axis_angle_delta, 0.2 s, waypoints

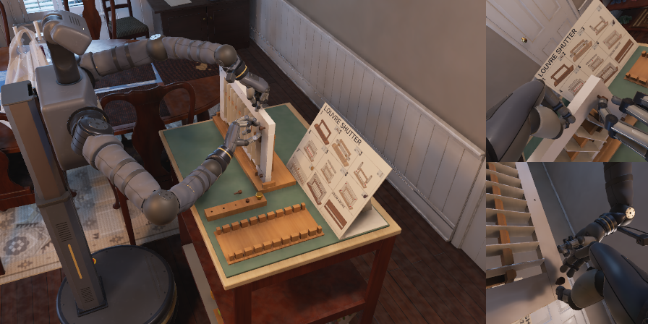R 594 -238 277, 100 -2 -5, 5 70 71, 22, tips 15 28 124, 24 66 125, 6 65 125, -10 41 63, -21 39 58. L 628 -174 316, 1 0 -100, -91 41 -1, 0, tips 7 -46 121, 18 -43 123, 6 -44 66, -10 -42 58, -22 -41 53. Base. Camera 47 -1435 1191, 30 72 -63, 92 -39 -1

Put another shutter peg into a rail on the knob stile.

right position: -0.7 -0.5 -0.3; rotation: 0.08 0.99 -0.09 0.2; gripper: 2.3; thumb: 0.0 0.0 0.0; index: 0.0 -0.1 0.0; middle: 0.0 0.0 -0.1; ring: 0.0 0.0 0.1; little: 0.0 0.0 0.1
left position: 0.5 0.0 -1.5; rotation: 0.05 1.00 0.02 0.7; thumb: 0.8 -0.5 -0.1; index: 0.1 0.3 -0.2; middle: 0.0 0.0 0.0; ring: 0.0 0.0 0.0; little: 0.0 0.0 0.0
